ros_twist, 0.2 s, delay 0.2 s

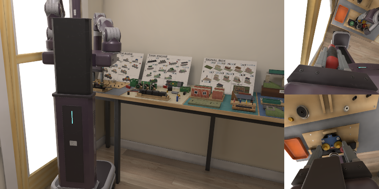R 393 -2 67, -1 0 -100, -28 -96 0, 68. L 263 237 358, -1 0 -100, -13 -99 0, 30. Base. Camera -1618 -545 507, 96 8 -26, 9 -100 3

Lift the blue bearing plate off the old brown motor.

right_twist: {linear: {x: -0.002, y: -0.001, z: 0.000}, angular: {x: 0.01, y: -0.01, z: 0.00}}
right_gripper: {position: 0.068}
left_twist: {linear: {x: 0.000, y: 0.000, z: 0.000}, angular: {x: 0.00, y: 0.00, z: 0.00}}
left_gripper: {position: 0.021}
cmd_vel: {linear: {x: 0.000, y: 0.000}, angular: {z: 0.00}}
